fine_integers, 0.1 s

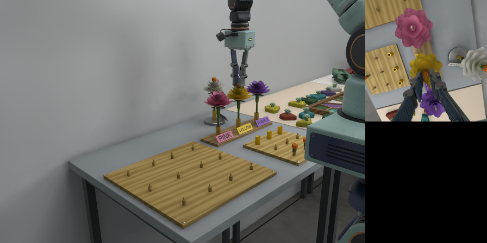R 573 -189 195, 1 -1 -100, 100 1 1, 18. Base. Camera -254 817 475, 71 -62 -32, -67 -75 -4
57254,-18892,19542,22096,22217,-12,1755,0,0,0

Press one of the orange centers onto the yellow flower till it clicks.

57088,-18849,18335,22178,22300,-113,877,-6,1,-1
